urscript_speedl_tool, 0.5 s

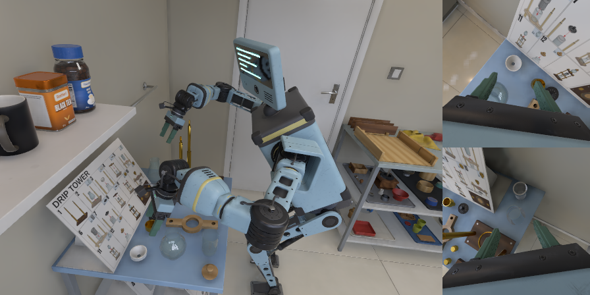R -231 546 1060, -41 87 -28, -56 0 83, 70. L -186 620 585, -36 92 -14, -37 -1 93, 77. Base. Camera 754, 4 48 88, 100 -7 0

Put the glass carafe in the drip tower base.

speedl(in_tool([-0.019, -0.026, 0.144, 0.09, 0.15, -0.15]), a=5) # right
rq_move(93) # right
speedl(in_tool([-0.005, -0.014, 0.137, 0.05, 0.10, -0.11]), a=5) # left
rq_move(76) # left
set_base([0.000, 0.000, 0.000])
